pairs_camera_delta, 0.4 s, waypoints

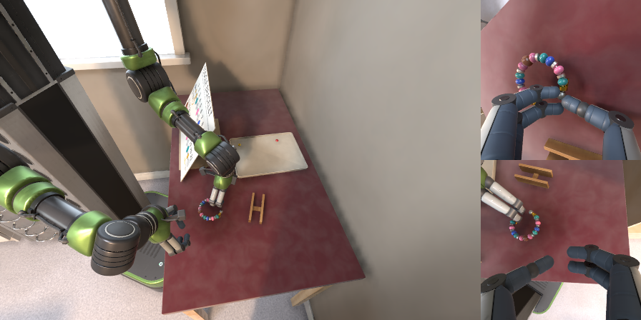R -158 206 630, 40 45 80, 25 78 -57, 18, tips 0 -18 129, 12 17 131, -12 16 131. L -77 151 790, -21 84 51, 27 -45 85, 0, tips 0 10 128, 12 -10 132, -12 -3 128. Base. Camera 732, 2 -64 -77

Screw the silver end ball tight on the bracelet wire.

R: position x=+0 y=+0 z=+0 grip=+1 thumb thumb_x=+0 thumb_y=+0 thumb_z=+0 index index_x=+0 index_y=-1 index_z=+0 middle middle_x=+0 middle_y=+0 middle_z=+0 | L: position x=-26 y=-3 z=+9 rotation rx=+0.2 ry=+0.2 rz=-0.2 thumb thumb_x=+0 thumb_y=-3 thumb_z=-1 index index_x=+0 index_y=+11 index_z=-8 middle middle_x=+0 middle_y=-1 middle_z=+0 | base forward=+0 left=+0 turn_left=+0.0
